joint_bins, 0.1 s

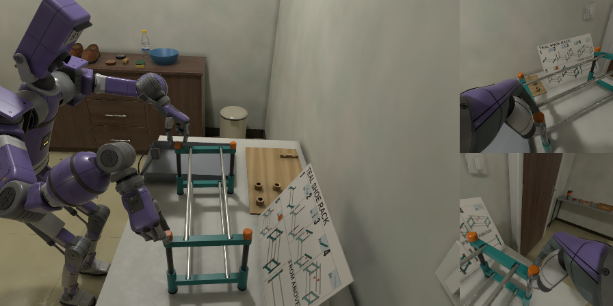R joints 92 50 -30 82 29 -94 81, 647 -443 235, 37 16 -92, 36 -93 -2, 12, tips 16 27 124, 15 64 126, 7 44 63, -10 42 56. L joints 105 24 -59 106 48 -89 81, 572 -24 234, 5 -38 -92, -99 -10 -1, 13, tips 16 -26 125, 16 -63 126, 7 -45 63, -10 -43 56. Torso joints 365. Base. Camera 834 -947 830, -7 83 -56, 99 11 4

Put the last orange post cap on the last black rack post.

128 128 128 128 128 128 128 40 128 127 128 128 129 128 128 128 128 128 128 128 128 128 128 128 128 128 128 42 128 129 128 128 127 128 128 128 128 128 128 128 128 128 128 128
